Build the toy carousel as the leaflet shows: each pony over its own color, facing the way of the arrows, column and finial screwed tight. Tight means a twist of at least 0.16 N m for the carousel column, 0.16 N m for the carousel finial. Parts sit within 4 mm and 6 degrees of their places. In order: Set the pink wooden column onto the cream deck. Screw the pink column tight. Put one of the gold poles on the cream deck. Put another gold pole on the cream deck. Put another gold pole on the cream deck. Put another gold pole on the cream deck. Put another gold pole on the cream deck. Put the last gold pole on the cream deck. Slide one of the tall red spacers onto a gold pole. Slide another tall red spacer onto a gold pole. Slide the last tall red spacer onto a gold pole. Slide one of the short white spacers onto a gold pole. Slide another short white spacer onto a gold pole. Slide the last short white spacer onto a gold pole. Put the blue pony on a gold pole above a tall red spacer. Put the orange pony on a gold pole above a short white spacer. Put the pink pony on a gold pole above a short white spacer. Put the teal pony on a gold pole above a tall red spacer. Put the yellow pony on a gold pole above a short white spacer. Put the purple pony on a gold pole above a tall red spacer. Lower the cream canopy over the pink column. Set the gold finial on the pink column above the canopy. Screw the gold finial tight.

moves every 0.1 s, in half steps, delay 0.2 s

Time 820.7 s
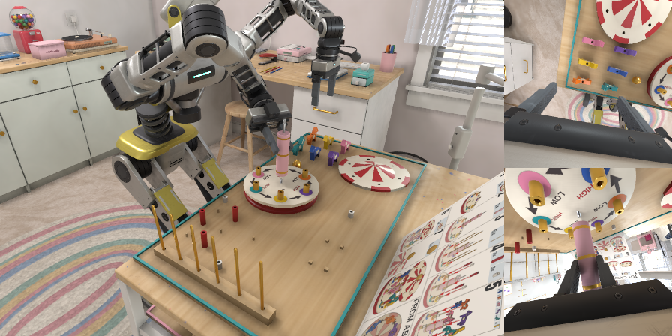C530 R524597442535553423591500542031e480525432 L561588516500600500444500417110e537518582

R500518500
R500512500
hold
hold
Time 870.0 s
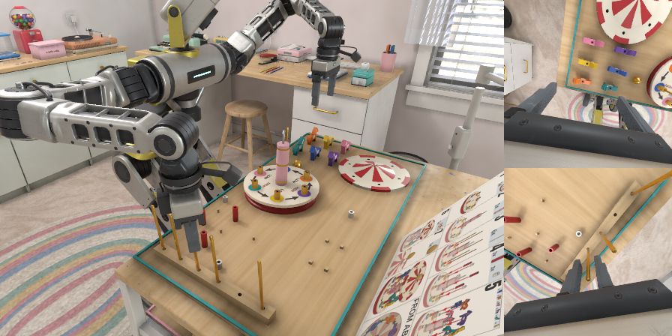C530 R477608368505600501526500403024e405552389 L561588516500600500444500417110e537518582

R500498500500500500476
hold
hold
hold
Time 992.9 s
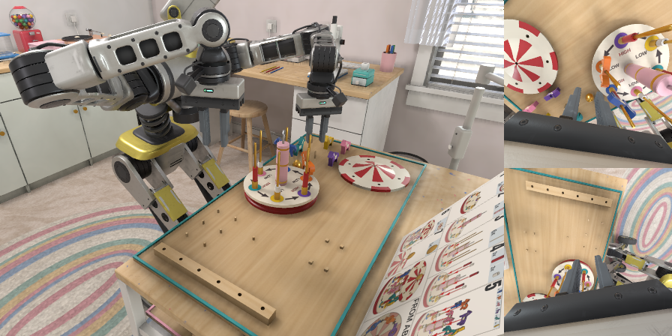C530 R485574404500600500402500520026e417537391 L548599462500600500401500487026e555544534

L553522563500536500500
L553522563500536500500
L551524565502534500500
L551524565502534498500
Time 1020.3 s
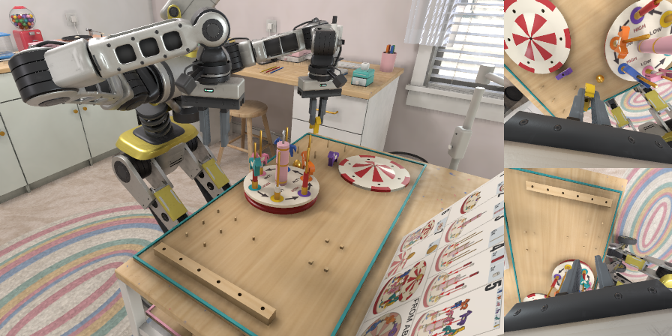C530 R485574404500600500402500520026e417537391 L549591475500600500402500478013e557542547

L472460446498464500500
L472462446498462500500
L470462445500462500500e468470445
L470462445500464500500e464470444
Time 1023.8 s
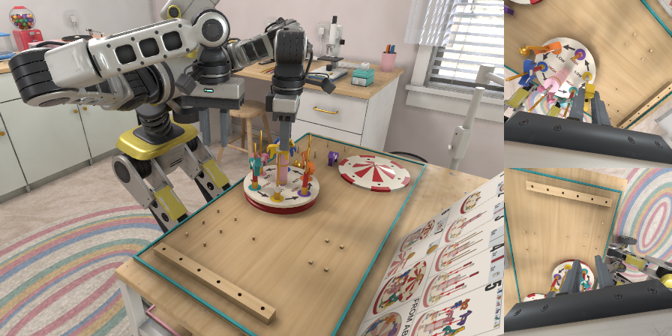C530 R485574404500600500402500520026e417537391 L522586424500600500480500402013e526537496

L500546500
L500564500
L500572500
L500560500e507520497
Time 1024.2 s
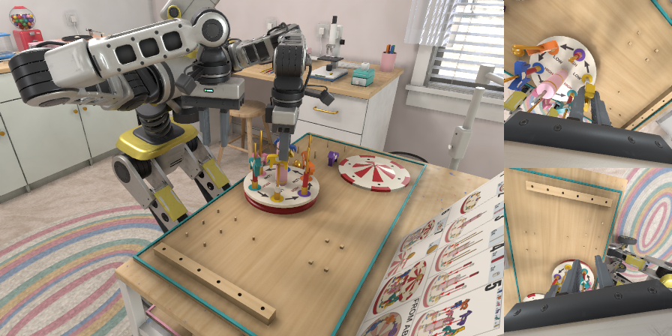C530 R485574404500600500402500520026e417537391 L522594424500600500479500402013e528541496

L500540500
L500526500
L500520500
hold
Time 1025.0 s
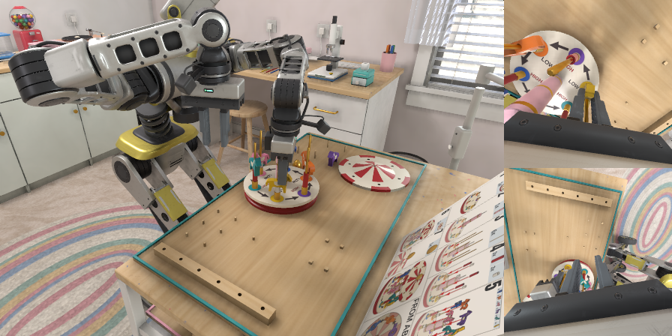C530 R485574404500600500402500520026e417537391 L522609424500600500480500402013e530547496

hold
hold
hold
L500484500
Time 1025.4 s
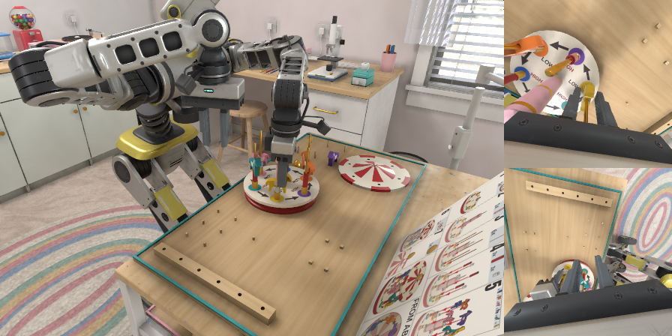C530 R485574404500600500402500521026e417537391 L522609424500600501479501402027e530547495

L500454500
L500426500
L502408500
L507402507500496500500
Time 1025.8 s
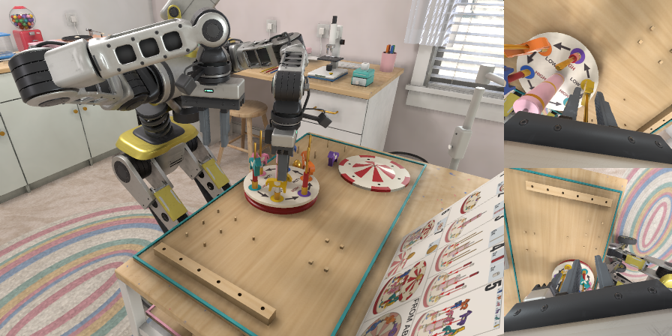C530 R485574404500600500402500520026e417537391 L522602424500600501480501402027e530545496

L516406521500488500500e498450520
L527430538500478500507e517454536
L539462552500470500500e539468550
L545490560500466500500e550482559
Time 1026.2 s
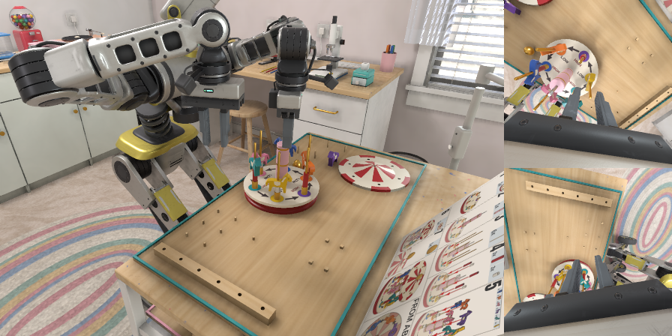C530 R485574404500600500402500520026e417537391 L525582427500600500486500401027e528536498

L549506561500464500500e549490562
L547514560500464502500e547494562
L547516562502464502500e543496563
L547516562502464500500e537498562
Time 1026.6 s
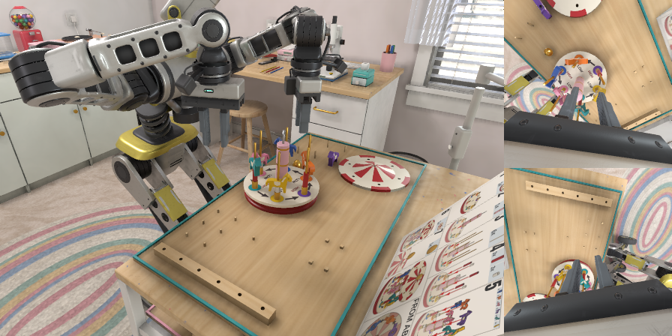C530 R485574404500600500402500520026e417537391 L535580440500600500512500401034e538531510

L547516562502464498500e531498561
L547516562500464500500e529498563
L547516562500464500500
L547514562500464500500
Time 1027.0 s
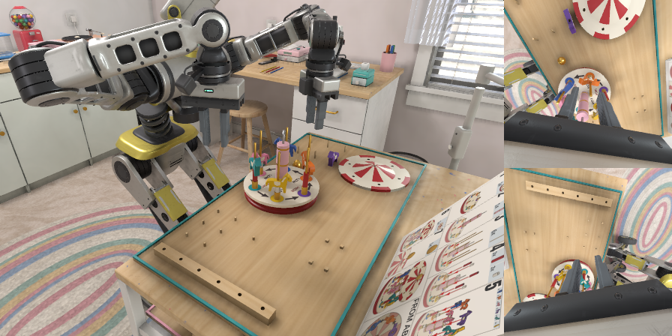C530 R485574404500600500402500520026e417537391 L545584454500600500538500408034e546530524

L547514560500464500500
L549518561502464500500
L549524562502464500500
L544538557500468500500e512512553
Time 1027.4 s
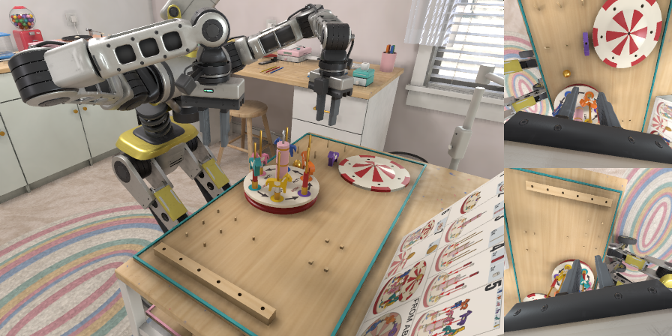C530 R485574404500600500402500520026e417537391 L555587468500600500562500422034e551531538

L539562550500472500500e512520543
L530580536502478500500e513530529
L516588521502488500500e512532512
L506576509500494498500e510530502
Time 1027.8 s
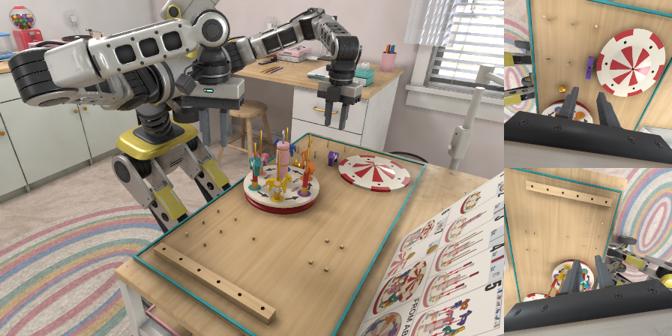C530 R485574404500600500402500520026e417537391 L564598479499600500579501439034e554534550

L502554502e507522497
L500530500
hold
L500502500
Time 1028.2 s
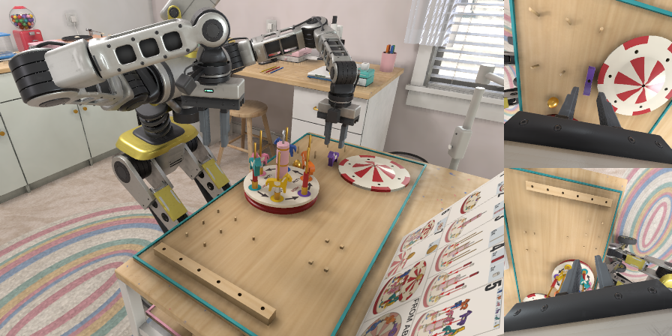C530 R485574404500600500402500520026e417537391 L566613481500600500581500442034e556541551

hold
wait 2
L500522498
L500542498
L498542500
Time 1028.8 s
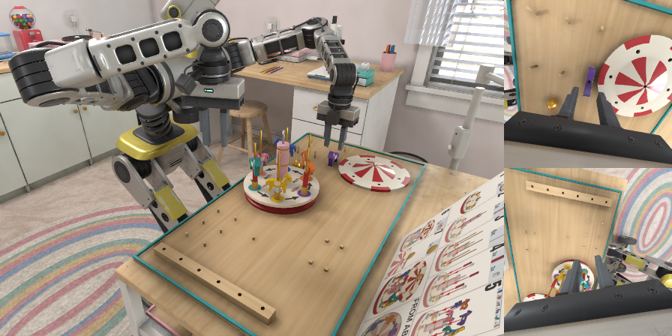C530 R485574404500600500402500520026e417537391 L566614481500600500581500442034e556541551

L498530500
L500516500
L500506500
hold
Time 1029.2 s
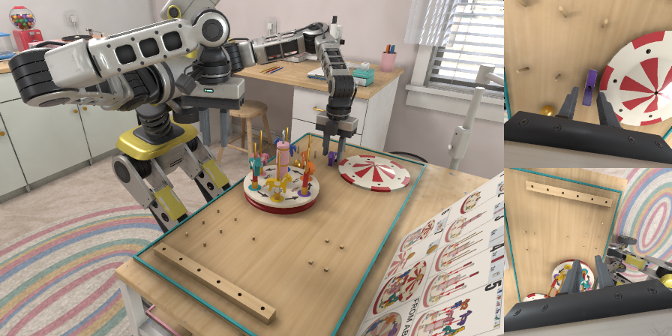C530 R485574404500600500402500520026e417537391 L565622481500600500581500442034e557545550

L500500500500500500474
hold
hold
hold
hold
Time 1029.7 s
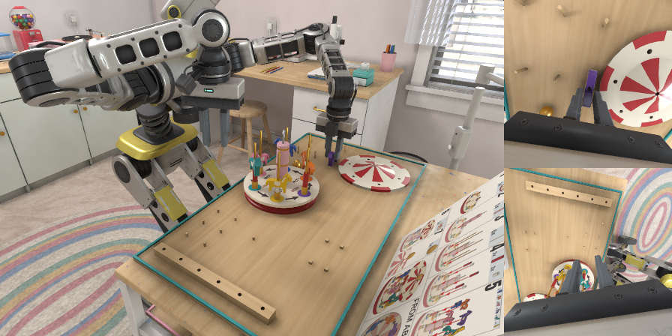C530 R485574404500600500402500520026e417537391 L566622481500600500581500442014e558546549

L500500500500500500495
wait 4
L500478498500502500500
L499458496500508500500
L498460487500520500500
L500474480500530500500
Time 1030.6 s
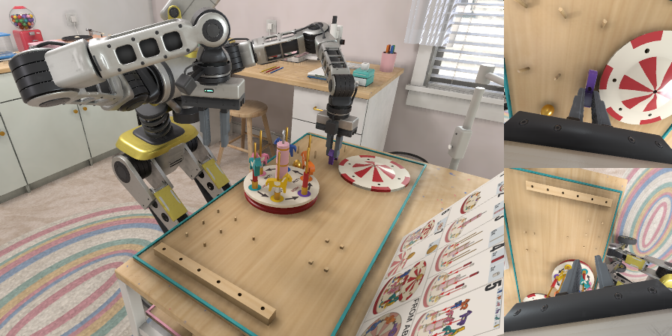C530 R485574404500600500402500520026e417537391 L566619481500600500581500441013e557545550

L498482477500536500500e496490479
L498484477500538500500
L499482475500538500500
L499484475500536500500
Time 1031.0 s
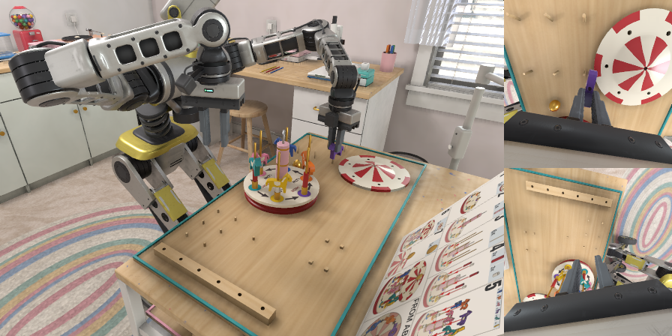C530 R485574404500600500402500520026e417537391 L565613477500600500565500424013e557543547

L497482475500536500500
L498482477500538500500
L498482477500538500500
L498484477500536500500
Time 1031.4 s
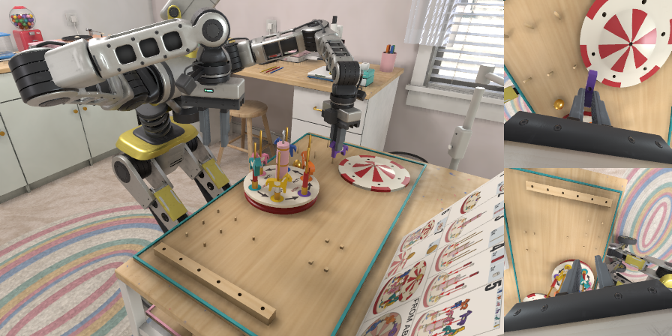C530 R485574404500600500402500520026e417537391 L565609471500600500541500409013e556542542

L497484475500536500500
L499484475500536500500
L499482475500538500500e492494476
L498482477500538500500e492492478
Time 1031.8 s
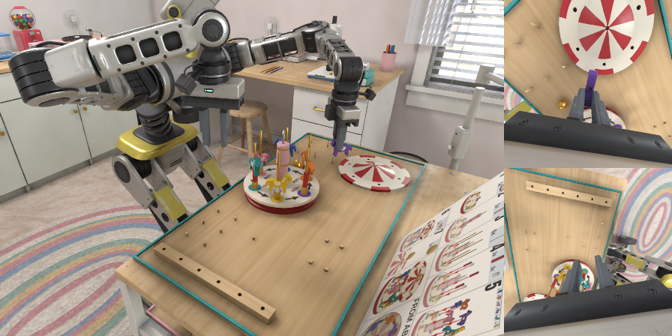C530 R485574404500600500402500520026e417537391 L564606466500600500513500401013e555543538

L498482477500536500500
L498484477500536500500
L499484475500538500500
L499482475500538500500
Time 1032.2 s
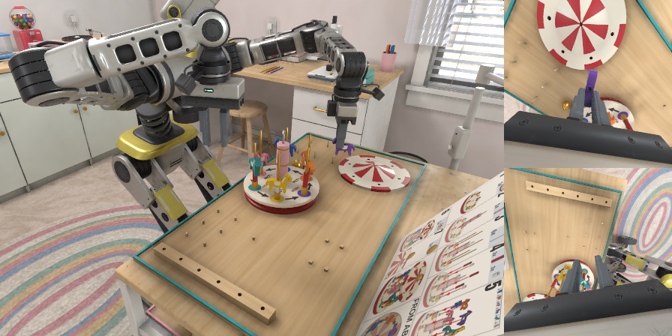C530 R485574404500600500402500520026e417537391 L564602461500600500485500401013e554542533

L499482475500536500500
L498482477500536500500
L496484477498536500500
L494484478498536500500
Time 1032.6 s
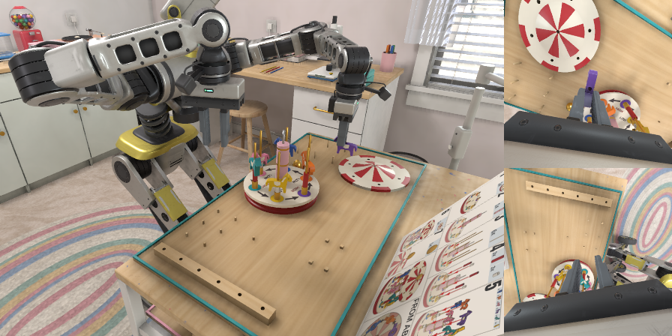C530 R485574404500600500402500520026e417537391 L564598456500600501458500409013e552542527

L492484480500538498500e488492477
L490482480500538498500e486490477
L487482481500536500500e488492479
L485482483500536500500
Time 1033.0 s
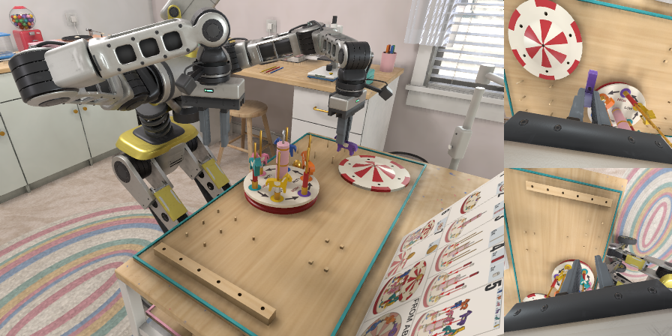C530 R485574404500600500402500520026e417537391 L562594451501600500434501425013e550542523

L483482482500538500500
L483482484500538500500
L483484484500536500500
L483482484500536500500
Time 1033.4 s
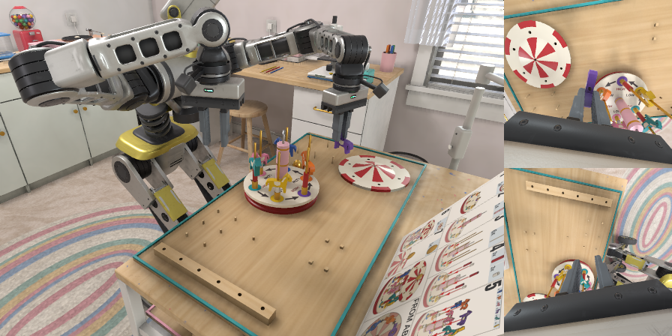C530 R485574404500600500402500520026e417537391 L559590447500600500416500446013e547540518

L483482484500536500500
L483482484500538500500
L483484484500538500500
L481484482500536500500
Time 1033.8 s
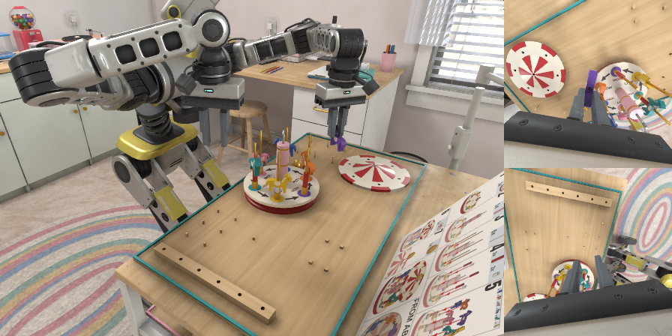C530 R485574404500600500402500520026e417537391 L555586444500600500404500472013e545540515

L481482484500536500500e485492483
L483482484500536500500e483488482
L483484484500536500500
L483484484500538500500
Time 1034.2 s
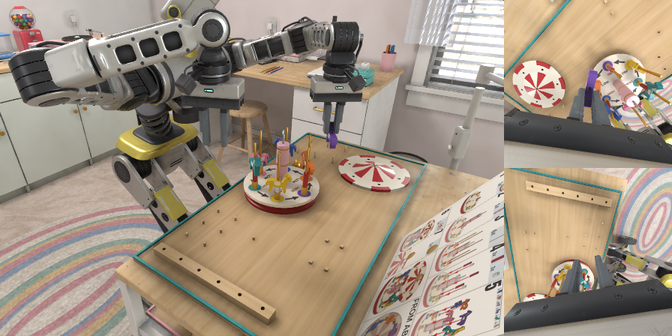C530 R485574404500600500402500520026e417537391 L551582440500600500400500500013e542539511

L483482484500538500500
L483482482500536500500
L483482482500536500500
L483484484500536500500
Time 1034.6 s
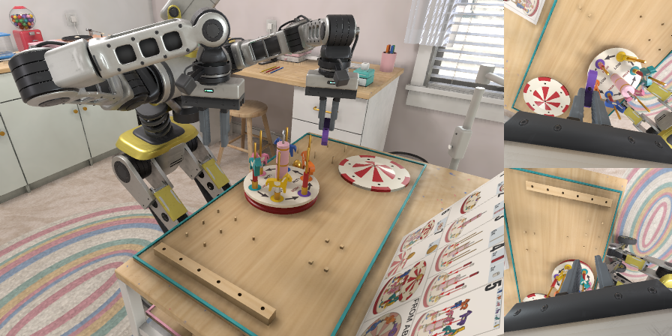C530 R485574404500600500402500520026e417537391 L547579437500600500404500528013e539538507

L483484484498538500500
L483484484500538500500
L484494487500532500500
L486508487500526500500
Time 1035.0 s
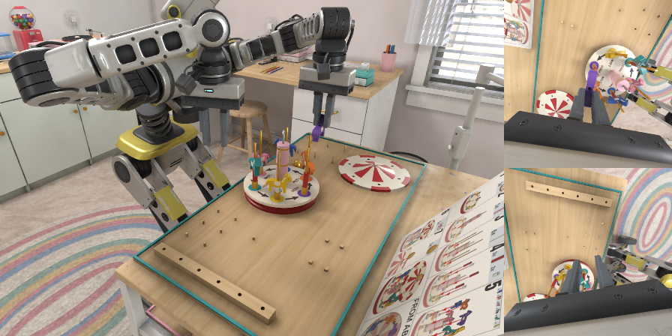C530 R485574404500600500402500520026e417537391 L544575433500600500416500554013e535537503

L493520493500516500500
L496524497e506504503
L500516500
L500506500
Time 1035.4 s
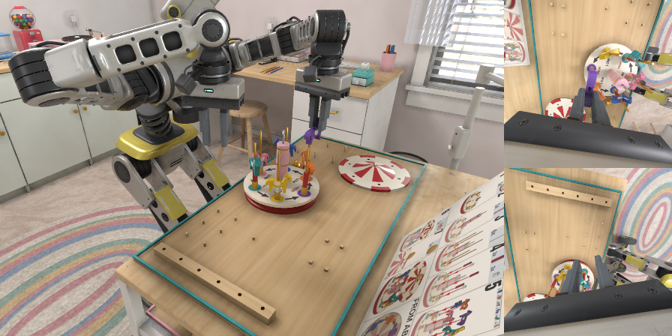C530 R485574404500600500402500520026e417537391 L541577431500600500426500567013e532538500

L500504500
hold
hold
hold
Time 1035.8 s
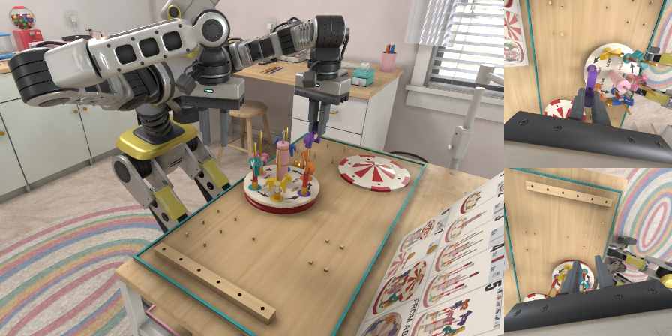C530 R485574404500600500402500520026e417537391 L541579431500600500426500567013e533538501

hold
L495508505
L492516511
L492516511
L493512507
L495512503502500500500
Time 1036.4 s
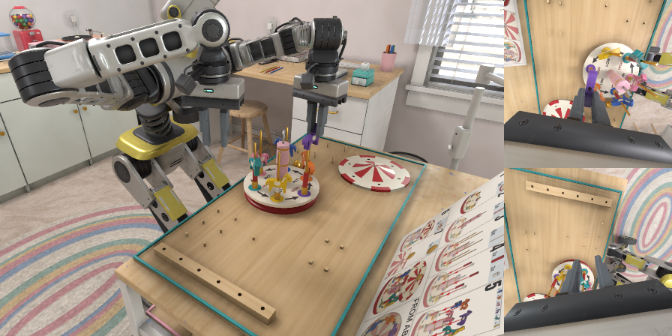C530 R485574404500600500402500520026e417537391 L540581432500600500426500567013e535539503

L500514502
L500518500
L500520500
L500522500
